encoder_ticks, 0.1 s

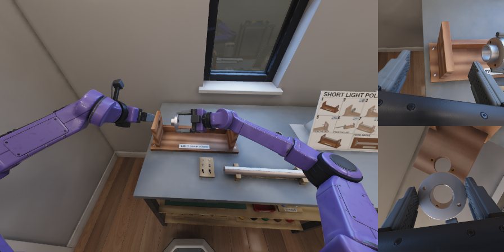R joints 74 37 101 93 107 32 93, 589 43 173, 29 89 -34, -82 4 -58, 71. L joints 93 66 103 123 44 82 23, 551 197 244, 69 -18 -71, -26 -97 0, 90. Torso joints 686. Base. Head 0 45. Camera 131 0 605, 71 0 -71, 0 -100 0
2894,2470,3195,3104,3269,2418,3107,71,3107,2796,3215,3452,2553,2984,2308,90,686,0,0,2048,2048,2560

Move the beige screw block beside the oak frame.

2859,2386,3202,3007,3282,2409,3051,61,3107,2797,3215,3452,2553,2984,2308,90,686,0,0,2048,2048,2560
